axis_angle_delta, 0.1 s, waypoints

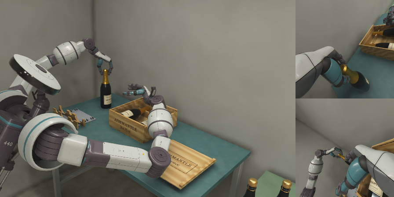R 793 45 279, -50 86 0, 86 50 0, 108, tips 21 -6 153, 30 122 155, 6 122 154. L 909 416 282, 0 0 -100, -87 50 -1, 24, tips 21 -34 153, 30 -83 154, 6 -74 154. Base. Camera -405 -1176 930, 69 61 -38, 67 -74 4

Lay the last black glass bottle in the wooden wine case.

right position: 0.0 0.0 0.0; rotation: 0.58 -0.81 -0.13 0.3; index: 0.0 0.1 0.0; middle: 0.0 0.0 0.0
left position: 0.0 0.0 0.0; rotation: -0.21 -0.35 -0.92 0.5; gripper: 0.7; thumb: 0.2 -2.4 -0.7; index: -0.1 1.8 -0.4; middle: 0.1 0.5 -0.2
base: 0.0 0.0 0.0
